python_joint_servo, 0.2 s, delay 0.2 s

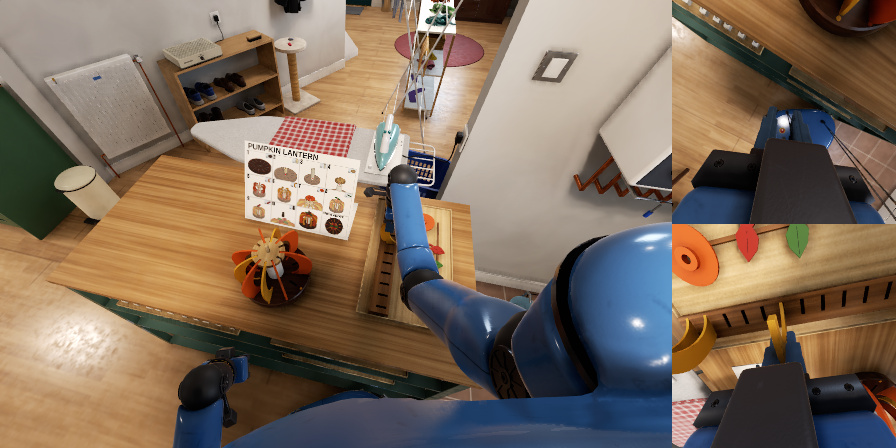R joints 16 28 73 0 -101 104, 581 -362 984, 0 0 -100, -86 51 0, 10. L joints -10 -31 128 0 -74 0, 322 173 948, 37 -7 -93, -18 -98 0, 22. Torso joints 823. Base. Camera 101 -22 1740, 57 -18 -80, -30 -95 0
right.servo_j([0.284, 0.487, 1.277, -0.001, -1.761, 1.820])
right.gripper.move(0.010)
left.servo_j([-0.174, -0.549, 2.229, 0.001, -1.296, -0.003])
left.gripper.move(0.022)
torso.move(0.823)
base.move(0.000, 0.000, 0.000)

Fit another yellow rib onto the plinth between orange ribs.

right.servo_j([0.252, 0.452, 1.426, 0.000, -1.873, 1.664])
right.gripper.move(0.000)
left.servo_j([-0.171, -0.550, 2.229, 0.002, -1.295, -0.005])
